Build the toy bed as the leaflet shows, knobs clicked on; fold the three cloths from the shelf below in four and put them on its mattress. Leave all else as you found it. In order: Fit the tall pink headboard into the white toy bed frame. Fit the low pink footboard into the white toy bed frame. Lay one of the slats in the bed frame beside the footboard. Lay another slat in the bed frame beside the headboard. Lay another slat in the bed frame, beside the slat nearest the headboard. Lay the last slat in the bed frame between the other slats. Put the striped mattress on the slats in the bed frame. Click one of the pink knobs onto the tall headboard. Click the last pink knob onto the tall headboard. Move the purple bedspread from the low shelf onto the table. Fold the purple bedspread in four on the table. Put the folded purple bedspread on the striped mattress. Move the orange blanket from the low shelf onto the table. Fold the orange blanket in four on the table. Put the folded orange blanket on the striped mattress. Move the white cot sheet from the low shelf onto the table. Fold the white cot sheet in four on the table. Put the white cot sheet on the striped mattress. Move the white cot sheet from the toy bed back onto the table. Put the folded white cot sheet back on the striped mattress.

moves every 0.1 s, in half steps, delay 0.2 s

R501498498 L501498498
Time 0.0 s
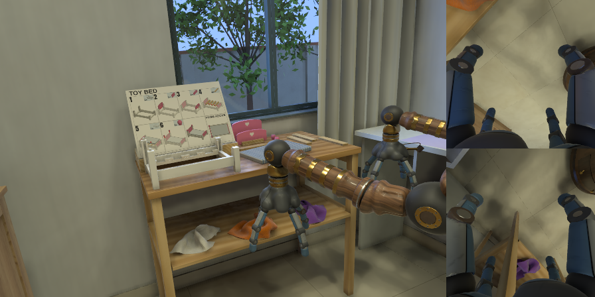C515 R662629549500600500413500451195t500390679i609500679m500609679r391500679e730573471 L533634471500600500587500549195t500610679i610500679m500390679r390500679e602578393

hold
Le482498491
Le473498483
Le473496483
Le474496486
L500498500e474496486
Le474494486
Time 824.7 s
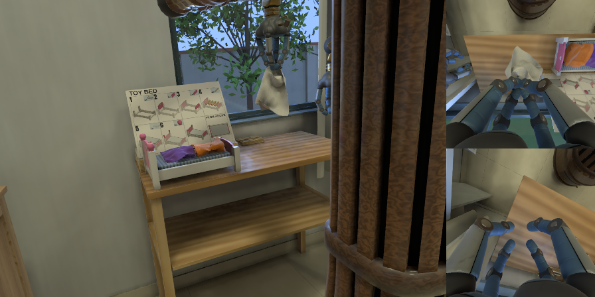C515 R617556589500600500400500501044t500468679i532500679m500532679r469500679e696453528 L548501562500600500458500409004t500512680i511503680m498489681r488499683e465445500

L514532516
L517538518
L520542517
L517542518e529518511
L517540518t500485492i480497488m502521487r525501485
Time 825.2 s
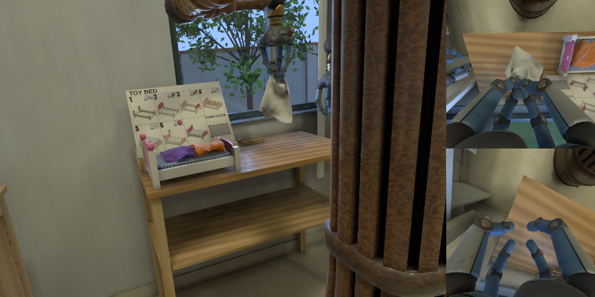C515 R617556590500600500400500501044t500468679i532500679m500532679r469500679e696453528 L552510567500600499457499409004t500512680i511503680m498489681r488499683e470450503

L518540516t500483490i477497486m502524485r528501483
L518540516t500481488i475497483m502527482r531501480
L519540519t500483490i477497485m502525484r528501482
L519540519t500486491i481497488m502521487r524501485
L517542518t500483490i478497486m502524485r528501483
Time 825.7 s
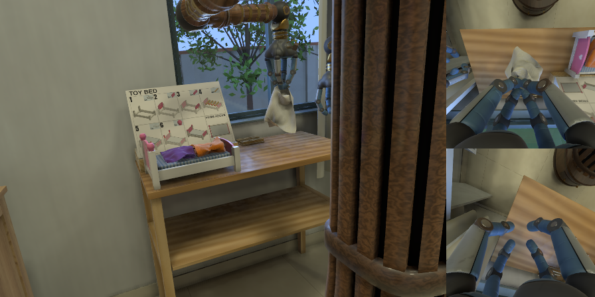C515 R617556589500600500400500501044t500468679i532500679m500532679r469500679e696453528 L557521572500600499458499409004t500512680i511503680m498489681r488499683e477455505

L517542518t500481489i475497484m502527483r530501481e533516507
L516540515t500479487i472497481m502530480r533501478e535516508
L508540510t500478486i470497479m502532478r536501476
L500544504t500477485i468497477m502533476r537501474
L489542498t500479487i472497480m502530479r534501477
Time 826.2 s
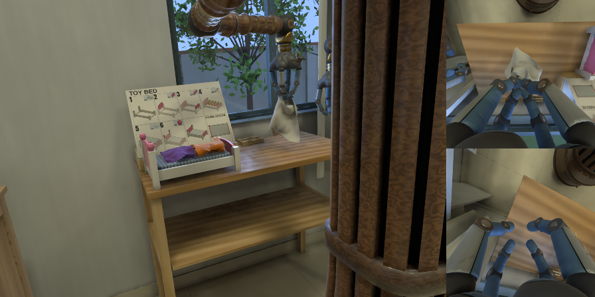C515 R617556590500600500400500501044t500468679i532500679m500532679r469500679e696453528 L563534578500600499457499409003t500512680i511503680m498489681r488499682e485461507

L480540490t500485492i480497488m502522487r525501485
L471536486t500488493i484497491m502518490r521501488
L465532485e473518490
L460530481i483497490e469514489
L459526483e469512489
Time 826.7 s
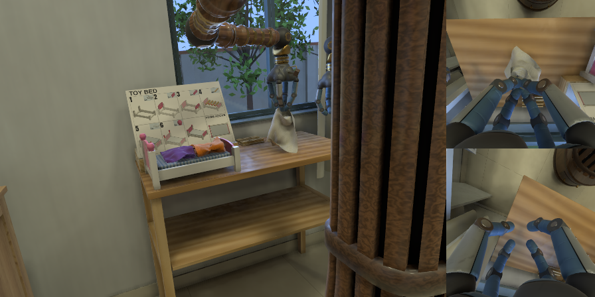C515 R617556590500600500400500501044t500468679i532500679m500532679r469500679e696453528 L559545578500600500458500409004t500512680i511503680m498489681r488498683e483468506

L459524483e470516488
L457524482
L457526482
L459526483
L459524483
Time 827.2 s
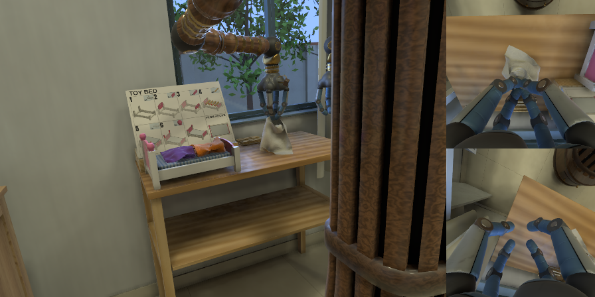C515 R617556589500600500400500501044t500468679i532500679m500532679r469500679e696453528 L547554573500600500458500409004t500512680i511503680m498489681r488499682e472471502

L459526483
L457528482e472512484
L460528481
L459526483
L459528483
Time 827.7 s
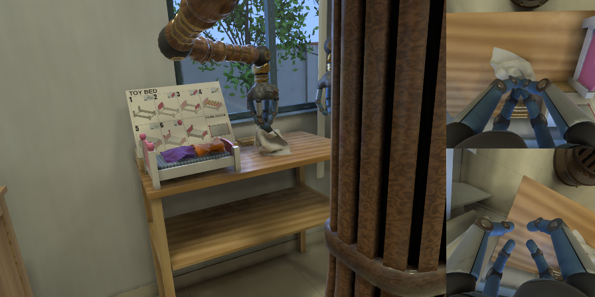C515 R617556589500600500400500501044t500468679i532500679m500532679r469500679e696453528 L536561570500600500457500409004t500512680i511503680m498489681r488499682e462476497

L459526483
L459526483
L459528483e479510484
L461528482
L464522486
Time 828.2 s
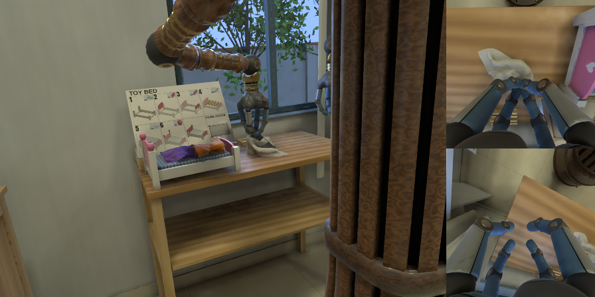C515 R617556589500600500400500501044t500468679i532500679m500532679r469500679e696453528 L524570565500600500458500409004t500512680i511503680m498489681r488499682e454481491

L470518488
L479514489
L487510491
L492504495
hold
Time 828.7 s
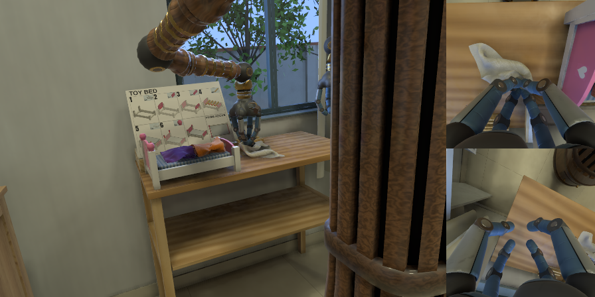C515 R617556589500600500400500501044t500468679i532500679m500532679r469500679e696453528 L516576562500600500457500409004t500512680i511503680m498489681r488499682e448483486

hold
hold
hold
hold
hold
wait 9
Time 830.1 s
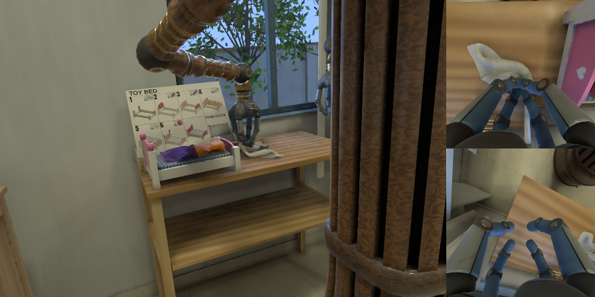C515 R617556590500600500400500501044t500468679i532500679m500532679r469500679e696453528 L516576562500600500458500409004t500512680i511503680m498489681r488498682e447484486

hold
hold
hold
hold
hold
hold
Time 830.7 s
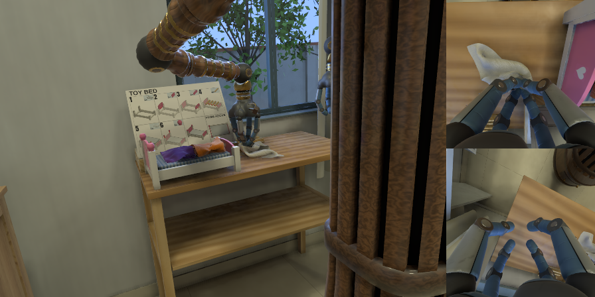C515 R617556589500600500400500501044t500468679i532500679m500532679r469500679e696453528 L516576562500600500458500409004t500512680i511503680m498489681r488498682e447484486

hold
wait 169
R490500494501496498500t500501500i499500500 L499498497501500498500
R480502487501492498500 L499498497502500497500
R467504481500490500500 L497498498502500497500
R458506476500488500500 L497498498502500494500
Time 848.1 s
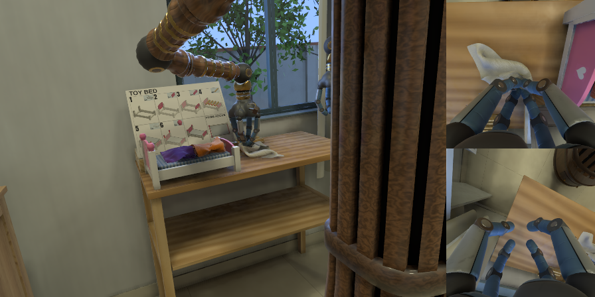C515 R617556589500600500400500500044t500468679i532500679m500532679r469500679e695453528 L516576562500600500458500409004t500512680i511503680m498489681r488499683e447484486

R449508472500482500500 L498498496503500492500
R441510469500480500500 L498498496503500492500
R436510466500478500500e460508529 L497498498504500490500
R436512464500478500500 L498498496504500490500
R437510465500480500500 L496498495504500490500
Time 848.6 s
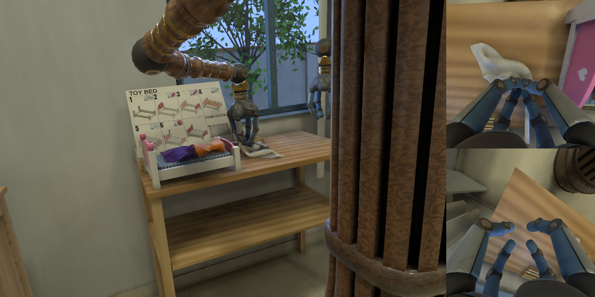C515 R605559583500600500401500485043t500469679i531500679m500532679r469500679e690456532 L515576562506600502458504409004t500512680i511503680m498489681r488499682e444485483

R437510465500480500500 L498496496504500490500e490504489
R436512466500478500500 L497496498504500490500
R436512466499478502500 L497498498503500492500
R436512466502478501500e453512525 L497500498503500492500
R436510466502480501500e448508526 L498498496504500490500
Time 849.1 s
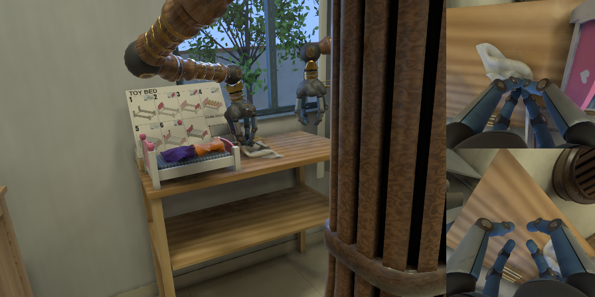C515 R587563574501600500406501465043t500469679i531500679m500532679r469500679e679458539 L515575562514599505458511410004t500512680i511503680m498489681r488499682e440487478

R437514465500482500500 L496496495504500490500
R439518466500484500500 L498498496504500490500
R442522468500490500500 L499498497504500490500
R444526469e446528518 L497498498503500492500
R442530468e444528517 L497498498503500492500
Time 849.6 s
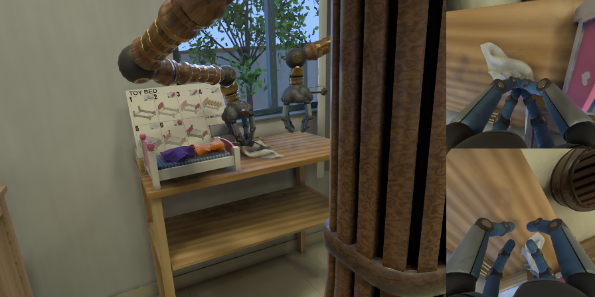C515 R570567566501600500414501449043t500469679i531500679m500532679r469500679e666462545 L515575562523597508459517410004t500512680i511503680m498489681r488499682e437491474

R444530469e445526515 L498498496504500490500
R451526473 L498498496504500493500
R460522477 L497496498503500495500
R471516482 L499498497502500494500
R480510487
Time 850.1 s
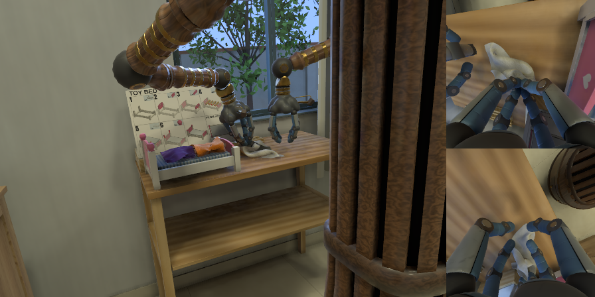C515 R556575559501600500415501447043t500469679i531500679m500532679r469500679e652469550 L515575562529595510461522411004t500512680i511503680m498489681r488498682e434494470

R491504492 L501498498501500498500
R498500496 L501498498
hold
hold
hold
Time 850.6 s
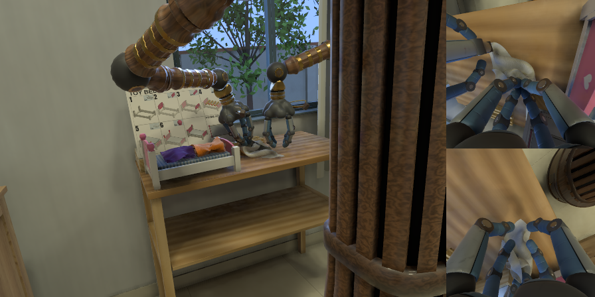C515 R550578555501600500415501447043t500469679i531500679m500532679r469500679e648472550 L515575562532594512461524411004t500512680i511503680m498489681r488498682e433495468

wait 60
R499504497
R501508498
R501514498
R500518500
R500520500
R502518501
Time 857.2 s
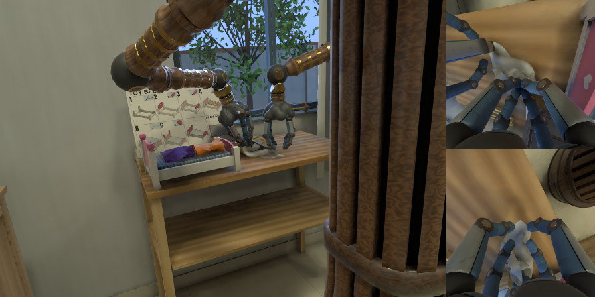C515 R550581555500600500415500447043t500469679i531500679m500532679r469500679e647473550 L514575562532594512461524411004t500512680i511503680m498489681r488498682e433496468

R501514498
R501510498
hold
hold
hold
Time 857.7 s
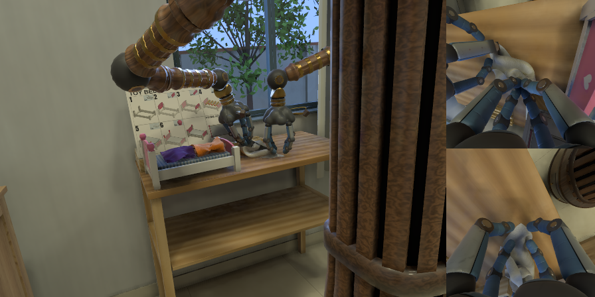C515 R550585556501600500415500447043t500469679i531500679m500532679r469500679e647477549 L514575562532594512461524411004t500512680i511503680m498489681r488498682e433496468

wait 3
R499504497e492498502
R499510497
R501512498
R501512498
hold
hold
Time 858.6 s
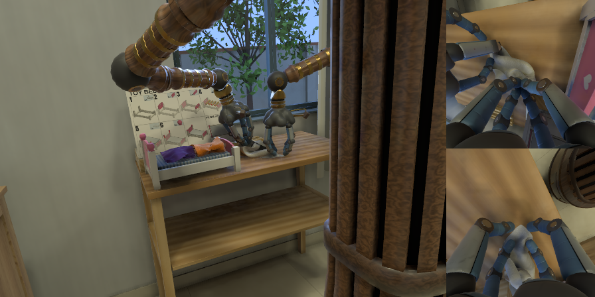C515 R550587556501600500415500447043t500469679i531500679m500532679r469500679e646477550 L514575562532594512461524411004t500512680i511503680m498489681r488498682e433495468

hold
hold
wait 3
R499502497
R499504497
R501504498
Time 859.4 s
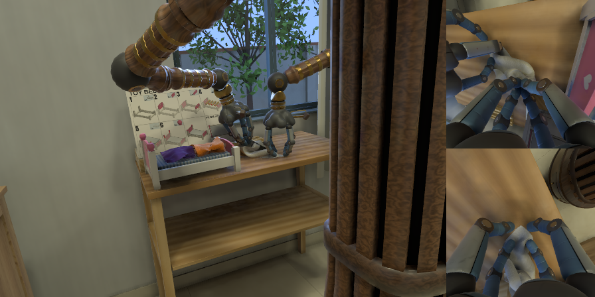C515 R550588556500600500415500447043t500469679i531500679m500532679r469500679e646477549 L514575562532594512461524411004t500512680i511503680m498489681r488498682e433495468

R501504498
R501506498
R501508498
hold
hold
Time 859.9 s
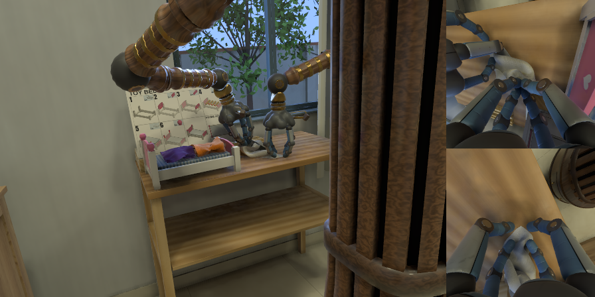C515 R550589556500600500415500447043t500469679i531500679m500531679r469500679e646478549 L514575562532594512461524411004t500512680i511503680m498489681r488498682e433495468

R501506498m499500501
hold
hold
Rt500499500
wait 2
Rr498500501
Rm499502501
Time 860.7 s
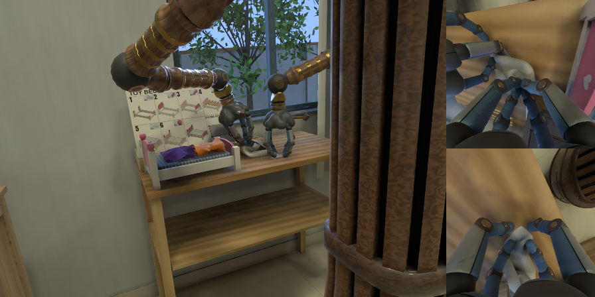C515 R550589556500600500415500447042t500469679i531500679m500530679r469500678e646478549 L514575562532594512461524411004t500512680i511503680m498489681r488498682e433495468

hold
Rt500505500i495500500m500496501r504500501
Rm500496500
R502506497t500505500i495500500m500495500r505500500
Rt500505500i495500500m500495500r505500500
R502504497t500505500i495500500r504500500
Rt500505500i495500500m500496500r504500500
Rt500505500i495500500m500496500r504500500
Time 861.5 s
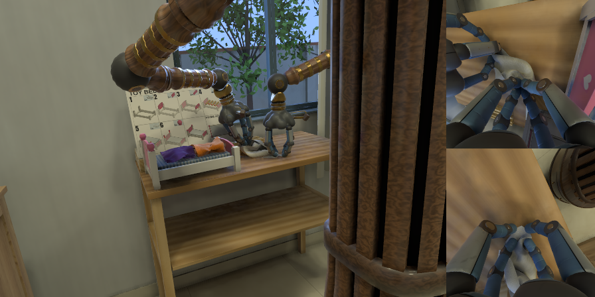C515 R550589556500600500415500447028t500476679i525500679m500523678r476500679e646478549 L514575562532594512461524411004t500512680i511503680m498489681r488498682e433495468

Rt500505500i495500500m500496501r504500501
Rt500505500i495500500m500496501r504500501
Rt500505500i495500500m500496500r505500500
R502506497t500505500i494500500m500495500r505501500
Rt500506500i494500500m500495500r505500500
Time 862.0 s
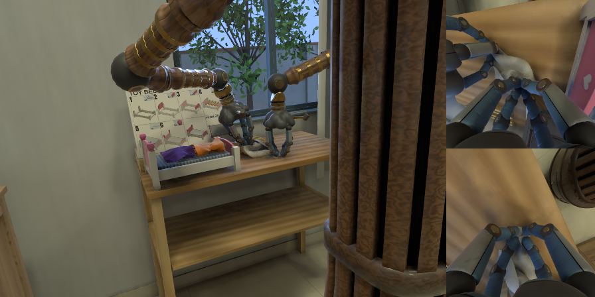C515 R550589556500600500415500447014t500484679i518500679m500517679r483499679e646478549 L514575562532594512461524411004t500512680i511503680m498489681r488498682e433495468

Rt500506499i494499499m500495500r505500500
Rt500504499i493499499m500499500r506500500
Rt500502498i492499499m500499499r502500499
R500508496i491499500
R502506497t500505498i492500499m500495498r505499498
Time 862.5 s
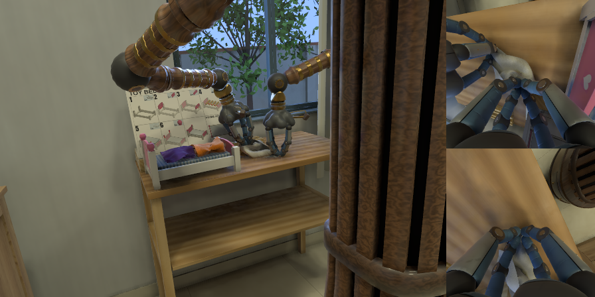C515 R550588556500600501415500447009t500486681i513501681m501515680r487500681e646478549 L514575562532594512461524411004t500512680i511503680m498489681r488498682e433495468

Rt500508497i492500494m500490496r510500496
R500506500t500511495i489500491m500486493r514500493
Rm500485492r514500492
Ri487500492r513501493
hold
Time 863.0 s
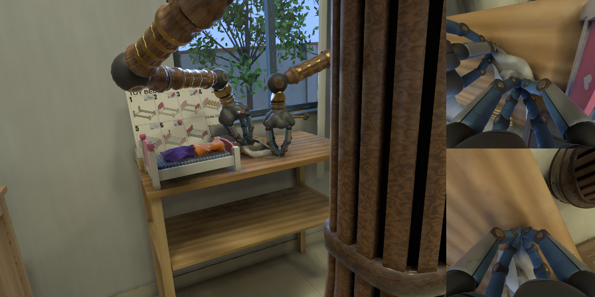C515 R550589556500600500415500447006t500489680i510500681m501514680r489499680e646478549 L515575562532594512461524411004t500512680i511503680m498489681r488498682e433495468

hold
R501506498
hold
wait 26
R501502498
R502498497t500514492i480500487m498479488r520501488
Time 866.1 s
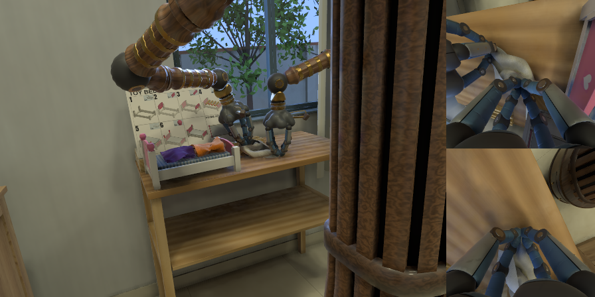C515 R550589556500600500415500447005t500489680i510500680m502514680r489499679e646478549 L514575562532594512461524411004t500512680i511503680m498489681r488498682e433495468

R504490498t500521487i471500479m498470480r529501480
R504482498t500522486i469500477m498469479r530501478
R504474498
R504468498
R504468498i471498479
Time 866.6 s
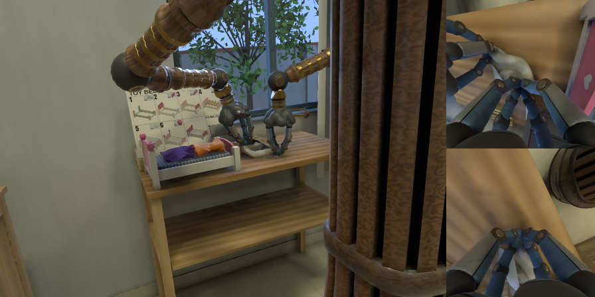C515 R551586556500600500415500447003t500491679i508502679m502513679r490499679e647477549 L514575562532594511461524411004t500512680i511503680m498489681r488498682e433495468

R504470498
R503472499
R503476499
R502482497e501486503
R502488497
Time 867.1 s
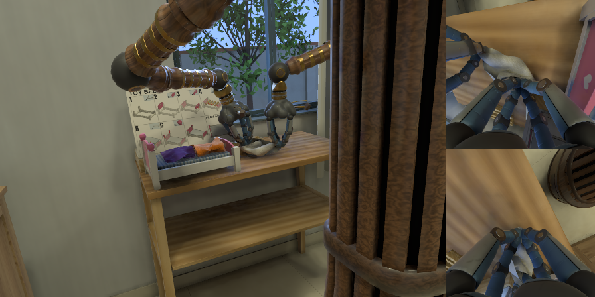C515 R552578556500600500415500447003t500491679i508502679m501514679r490499679e649473550 L514575562532594512461524411004t500512680i511503680m498489681r488498682e433495468

hold
hold
hold
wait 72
R502492501 L501492498
R507486504 L502484497
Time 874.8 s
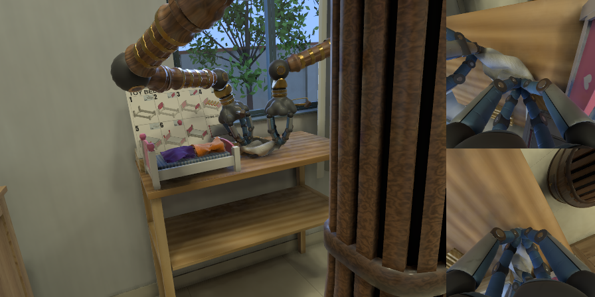C515 R552576556500600500415500447003t500491679i508502679m501514679r490499679e650470550 L515575562532594512461524411004t500512680i511503680m498489681r488498682e433495468

R511478505 L503476495
R513470506 L505470496
R515460510 L506462499
R519456512 L506456499e500474514
R522456514 L508452498
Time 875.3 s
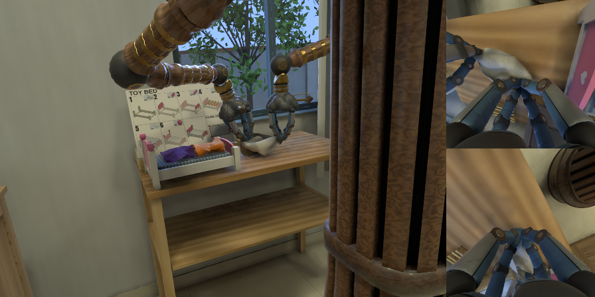C515 R554571558500600500415500447003t500491679i508502679m501514679r490499679e652468550 L515570561532594512461524411004t500512680i511503680m498489681r488498682e432494468

R519454515e518470497 L509454496
R519454515e515468498 L509456496499500502500
R519454515500498500500 L512454496
R517454514500494500500 L514454497498500503500e509470520
R519454515500492500500 L514454497498500506500e513462525
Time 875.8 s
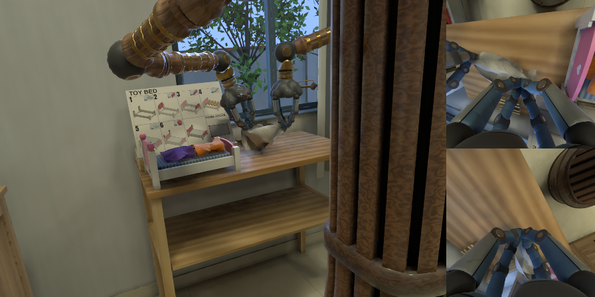C515 R560558562500600500415500447003t500491679i508502679m501514679r490499679e659459549 L518557561532594511461524411004t500512680i511503680m498489681r488498682e431487470

R518454516500492500500 L517456496497500508500
R518454516498490499500 L518458497497500508500
R518454516500490500500 L518456497497500505500
R518454516500492500500r530501479 L517456496497500505500
R516454515501490498500 L515456495497500508500e515464524
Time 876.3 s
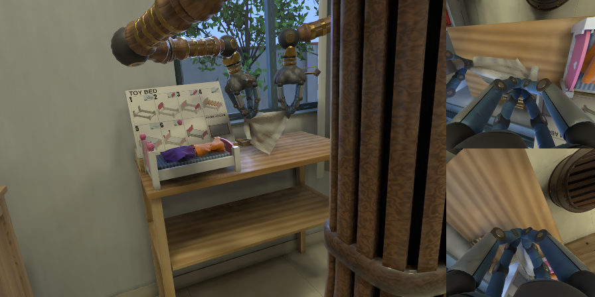C515 R565546567500600500420500440004t500491679i508502679m501514680r490499679e664451547 L522545561526596510460520410004t500512680i511503680m498489681r488498682e434478476

R516454515500490500500 L517454496497502508500e519462526
R518456516500490500500 L517456496497500508500e520466525
R516456515500492500500 L517458496498500506500e518470521
R513460513501492498500 L514462497497500505500
R511466509501494498500 L511468498497500505500
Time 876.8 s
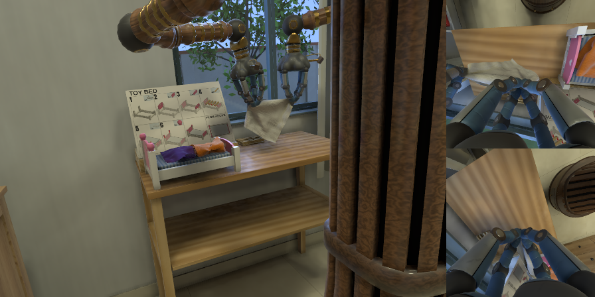C515 R570535571500600500425500434004t500491679i508502679m501514680r490499679e669445544 L526535561520598507459515410004t500512680i511503680m498489681r488498682e438469482

R509474508500496500500 L509476496
R507482504498496499500 L505482496
R502490501
Re493496503
hold
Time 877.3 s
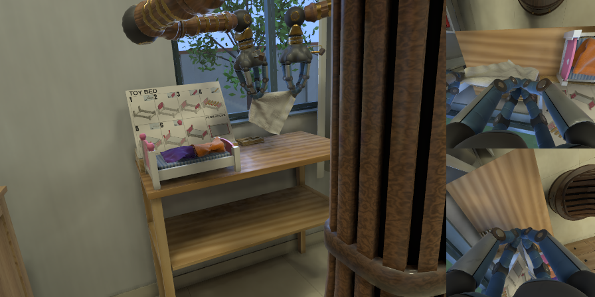C515 R573527575500600500429500429004t500491679i508502679m501514680r490499679e671441543 L529527560517598506459512410004t500512680i511503680m498489681r488498682e441463485

hold
L499498497
hold
hold
hold
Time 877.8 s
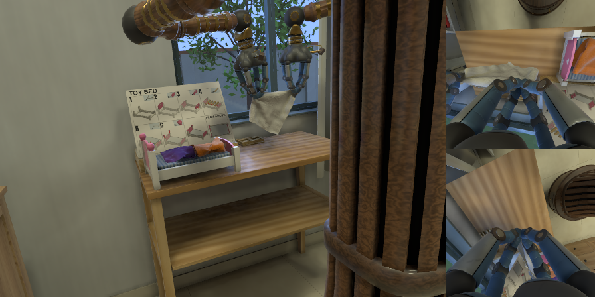C515 R573527575500600500429500430004t500491679i508502679m501514680r490499679e671440543 L529527560517598506459512410004t500512680i511503680m498489681r488498682e441463486

hold
hold
R498496496
hold
hold
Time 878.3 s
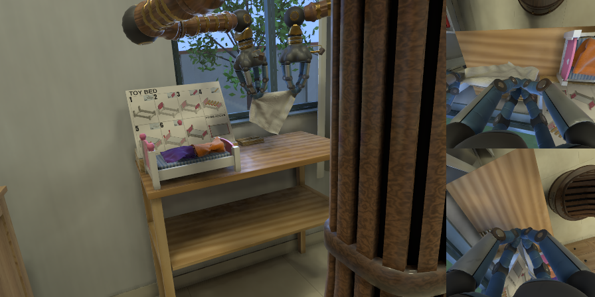C515 R573527575500600500429500430004t500491679i508502679m501514680r490499679e671440543 L529527560517598506459512410004t500512680i511503680m498489681r488498682e441463486

hold
hold
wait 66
R503504492 L503502492501500503500
R506508487 L506508487500500504500
R510514480 L510514480498500506500
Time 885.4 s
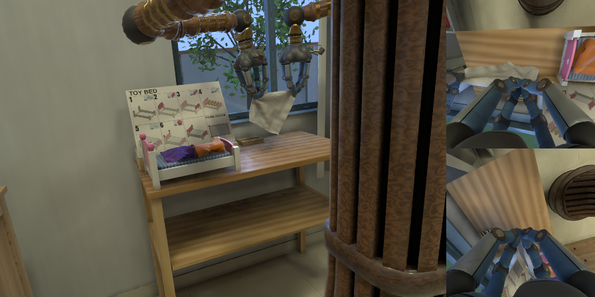C515 R573527575500600500429500430004t500491679i508502679m501514680r490499679e671440543 L529527560517598506459512410004t500512680i511503680m498489681r488498682e441463486

R515520476 L515520476497500508500
R518526471 L519526470496500510500e517500514
R520528468 L520530465496500510500e519498515
R520530465 L520530465495500511500
R518532469e513514494 L522532466495500511500
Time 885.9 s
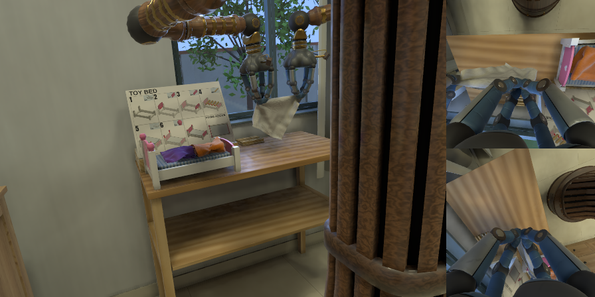C515 R577533569500600500429500430004t500491679i508502679m501514680r490499679e675443541 L533533554510599503458507410004t500512680i511503680m498489681r488498682e444463488

R513532480 L518532476496500510500
R507530493 L510532488496500510500
R500532507 L501532503
R494532520 L496532514
R489532529 L489532524t500486493i481497489m502520489r523502487
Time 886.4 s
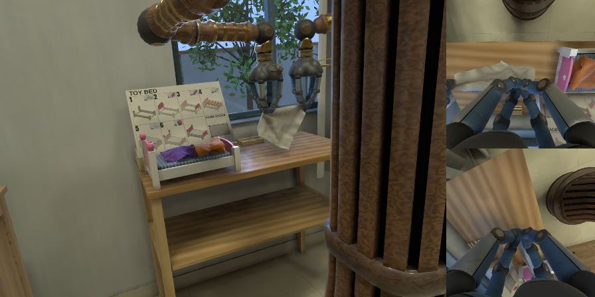C515 R580542564500600500429500430004t500491679i508502679m501514680r490499679e679447539 L538542549500600500458500409004t500512680i511503680m498489681r488498682e450465492

R486530534 L487532532
R486530534e474520514 L485532535t500484491i478497487m502523486r526501484e515514507
R486530534502500501500e473518513 L485532535t500482489i475497484m502526483r530502482e516512508
R485530535 L485530535t500480488i472497482m502529481r534502480
R486530536 L485532535t500478486i470497479m502531478r536502477
